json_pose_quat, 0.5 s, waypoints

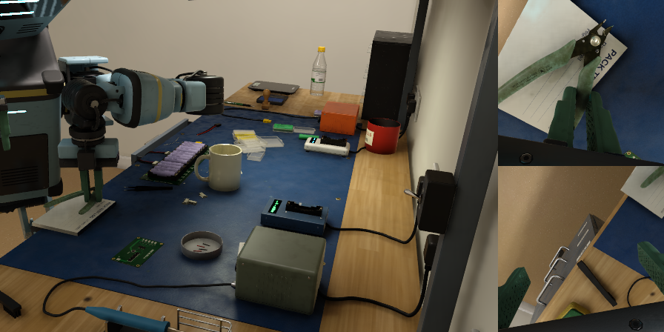R 452 -33 199, 0 0 -100, 0 100 0, 110. L 415 177 49, 1 1 -100, 35 93 1, 12. Camera 1350 3 503, -80 47 -38, 49 87 6
{"right": {"position": [0.452, -0.033, 0.199], "rotation": [0.000, -0.001, 1.000, 0.000], "gripper": 0.110}, "left": {"position": [0.415, 0.177, 0.049], "rotation": [0.004, 0.180, 0.984, 0.005], "gripper": 0.012}}

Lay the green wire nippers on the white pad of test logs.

{"left": {"position": [0.415, 0.162, 0.022], "rotation": [0.004, 0.160, 0.987, 0.003], "gripper": 0.034}}
